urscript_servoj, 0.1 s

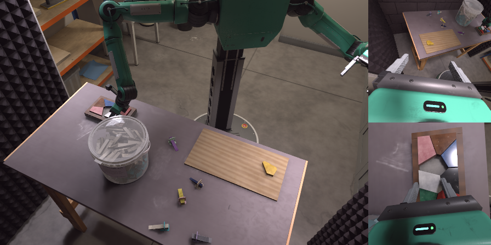R joints 64 96 -107 104 -124 71 142, 269 -714 52, -24 -46 -85, -88 47 0, 60. L joints 33 51 -2 112 -84 89 -25, 556 316 386, 34 -70 -63, -88 -47 5, 110. Torso joints 814. Base. Camera 1322 -503 1149, -65 10 -76, 15 99 0
servoj([1.1183, 1.6833, -1.8602, 1.8185, -2.1712, 1.2380, 2.4746]) # right
rq_move(116) # right
servoj([0.5683, 0.8923, -0.0283, 1.9480, -1.4646, 1.5544, -0.4280]) # left
rq_move(0) # left
set_torso([0.814])
set_base([0.000, 0.000, 0.0000])

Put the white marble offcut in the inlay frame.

servoj([1.1180, 1.6865, -1.8609, 1.8232, -2.1760, 1.2323, 2.4812]) # right
rq_move(82) # right
set_base([0.000, 0.000, -0.0003])
